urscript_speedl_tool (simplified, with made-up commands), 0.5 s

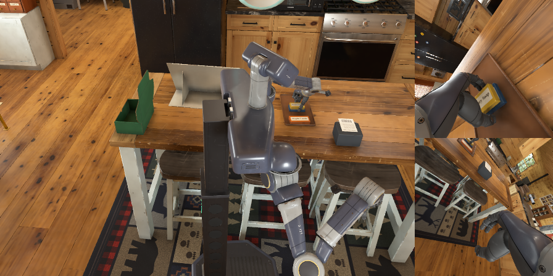R 555 1007 829, 19 98 -8, 42 -1 91, 39, tips 15 20 124, 24 74 125, 6 74 125, -10 40 66, -22 39 60. L 515 1139 1725, -26 97 2, -7 1 -100, 69, tips 15 -4 124, 23 -88 126, 6 -88 126, -10 -40 61, -22 -41 54. Base. Camera 1170, -1 62 78, 100 2 0

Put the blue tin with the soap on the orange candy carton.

right: speedl(in_tool([0.000, 0.000, 0.000, 0.00, 0.00, 0.00]), a=5)
right: rq_move(152)
right: set_thumb([0.000, 0.000, 0.000])
right: set_index([0.000, 0.000, 0.000])
right: set_middle([0.000, 0.000, 0.000])
right: set_ring([0.000, 0.000, 0.000])
right: set_little([0.000, 0.000, 0.000])
left: speedl(in_tool([0.005, 0.001, 0.016, 0.00, 0.00, 0.00]), a=5)
left: rq_move(75)
left: set_thumb([-0.001, -0.002, 0.000])
left: set_index([0.002, -0.001, 0.000])
left: set_middle([0.000, 0.000, 0.000])
left: set_ring([0.001, 0.001, 0.005])
left: set_little([0.000, 0.001, 0.008])
set_base([0.000, 0.000, 0.000])
